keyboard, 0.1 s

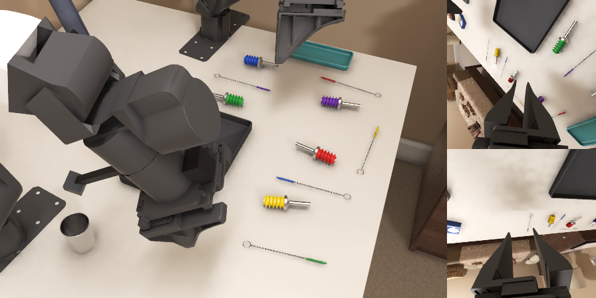R -47 484 305, 52 86 2, 8 -6 100, 43. L 88 457 610, -4 81 -58, 7 59 81, 20. Camera 580, 0 75 67, 100 1 0

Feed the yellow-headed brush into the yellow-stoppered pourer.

R> d5 f1 w3 L> d7 f3 s6 k1 e3 l2
